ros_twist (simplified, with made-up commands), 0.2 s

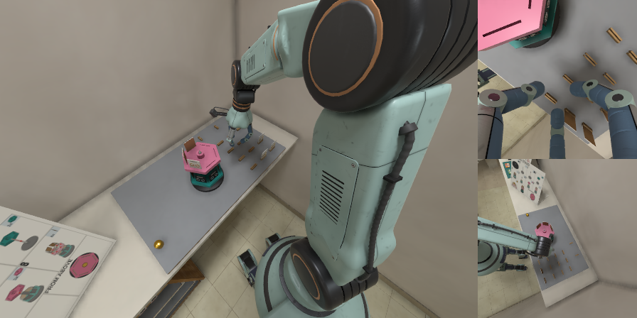R 434 -18 1028, 2 14 -99, 54 -84 -10, 36, tips 0 -26 147, 22 13 146, -23 13 147. Base. Camera 39 176 1498, 52 -27 -81, -46 -89 0

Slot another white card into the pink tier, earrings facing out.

twist: {linear: {x: -0.050, y: -0.179, z: -0.090}, angular: {x: -0.19, y: -0.27, z: 1.76}}
gripper: {position: 0.036}
thumb: {thumb_x: 0.000, thumb_y: 0.000, thumb_z: 0.000}
index: {index_x: 0.000, index_y: 0.000, index_z: 0.000}
middle: {middle_x: 0.000, middle_y: 0.000, middle_z: 0.000}
cmd_vel: {linear: {x: 0.000, y: 0.000}, angular: {z: 0.00}}
